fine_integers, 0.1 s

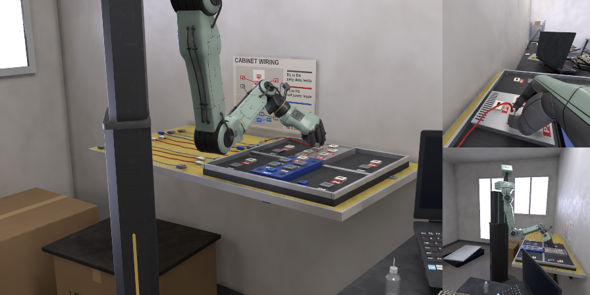R 524 306 79, 46 36 -81, 58 -81 -2, 4, tips 21 41 148, 22 73 151, 8 54 75, -14 51 67. Base. Camera -87 -1481 531, 15 96 -24, 99 -16 -2
52406,30615,7949,-26740,-8514,-8472,356,2079,4095,14850,2204,7297,15127,834,5425,7543,-1356,5147,6746,0,0,0

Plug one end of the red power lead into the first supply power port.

52454,30634,7790,-26754,-8514,-8445,0,2579,7995,13050,2904,3297,13127,829,5361,7576,-1352,5069,6791,-7,0,2
